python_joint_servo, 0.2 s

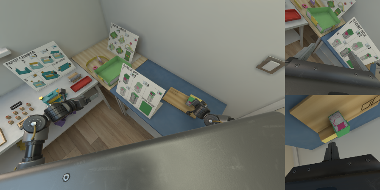R joints 2 56 -60 98 36 -61 100, 400 -523 873, 53 -50 -68, 81 53 24, 0. L joints 4 26 0 109 -54 -32 -113, 538 251 1024, 68 -46 -56, -31 -88 35, 110. Torso joints 946. Camera 117 -14 1626, 51 -11 -85, -21 -98 0
right.servo_j([0.043, 0.973, -1.054, 1.707, 0.629, -1.064, 1.752])
right.gripper.move(0.000)
left.servo_j([0.072, 0.461, 0.007, 1.899, -0.951, -0.557, -1.980])
left.gripper.move(0.110)
torso.move(0.946)

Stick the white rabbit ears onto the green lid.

right.servo_j([0.056, 1.051, -0.904, 1.780, 0.056, -1.074, 1.787])
